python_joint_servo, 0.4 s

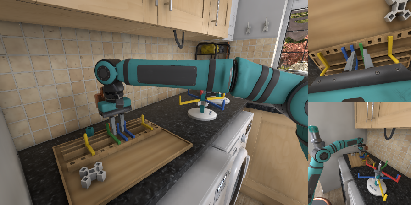R joints -46 24 64 0 91 33, 648 598 86, 0 0 -100, -21 98 0, 22. Base. Camera 132 698 363, 85 -43 -31, -46 -89 -2
arm.servo_j([-0.796, 0.424, 1.124, -0.006, 1.588, 0.582])
arm.gripper.move(0.022)
base.move(0.000, 0.000, 0.000)

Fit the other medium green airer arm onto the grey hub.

arm.servo_j([-0.801, 0.428, 1.194, 0.000, 1.514, 0.577])
